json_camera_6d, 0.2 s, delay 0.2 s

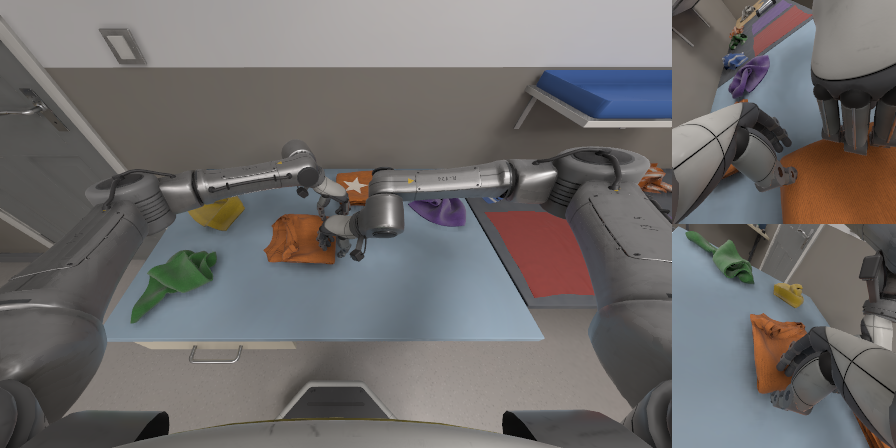R -8 74 645, -5 64 77, -80 -49 35, 32, tips 15 27 134, 25 75 136, 7 75 135, -11 75 131. L -14 -21 731, -13 68 72, -98 4 -22, 32, tips 15 -27 134, 25 -75 136, 6 -75 135, -11 -75 131. Base. Head 0 48. Camera 1342, 0 -67 -75
{"right": {"position": [-0.008, 0.074, 0.645], "rotation": [-0.595, 0.599, -0.535, -0.802, -0.487, 0.347], "gripper": 0.032, "thumb": [0.015, 0.027, 0.134], "index": [0.025, 0.075, 0.136], "middle": [0.007, 0.075, 0.135], "ring": [-0.011, 0.075, 0.131]}, "left": {"position": [-0.014, -0.021, 0.731], "rotation": [0.178, 0.728, -0.662, -0.976, 0.042, -0.215], "gripper": 0.032, "thumb": [0.015, -0.027, 0.134], "index": [0.025, -0.075, 0.136], "middle": [0.006, -0.075, 0.135], "ring": [-0.011, -0.075, 0.131]}, "base": [0.000, 0.000, 0.000], "head": [-0.001, 0.837]}

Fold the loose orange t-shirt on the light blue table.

{"right": {"position": [-0.009, 0.086, 0.659], "rotation": [-0.574, 0.610, -0.546, -0.817, -0.471, 0.333], "gripper": 0.032, "thumb": [0.015, 0.027, 0.134], "index": [0.025, 0.075, 0.136], "middle": [0.007, 0.075, 0.135], "ring": [-0.011, 0.075, 0.131]}, "left": {"position": [-0.012, -0.009, 0.744], "rotation": [0.178, 0.730, -0.659, -0.975, 0.042, -0.217], "gripper": 0.032, "thumb": [0.015, -0.027, 0.134], "index": [0.025, -0.075, 0.136], "middle": [0.006, -0.075, 0.135], "ring": [-0.011, -0.075, 0.131]}, "base": [0.000, 0.000, 0.000], "head": [-0.001, 0.837]}
